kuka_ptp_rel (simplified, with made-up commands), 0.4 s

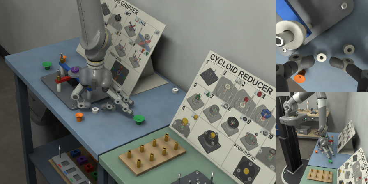R joints -12 53 -15 121 55 16 -43, 479 -19 18, 0 0 -100, 96 -29 0, 30, tips 0 -28 158, 30 124 157, 0 26 161, -30 124 157. Torso joints 921. Camera 224 -1316 962, 25 80 -55, 96 -27 5

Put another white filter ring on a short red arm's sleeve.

PTP_REL {A1 0.59, A2 0.69, A3 0.64, A4 -0.42, A5 0.54, A6 -0.59, A7 -0.36}
SET_torso({t1 -0.8})
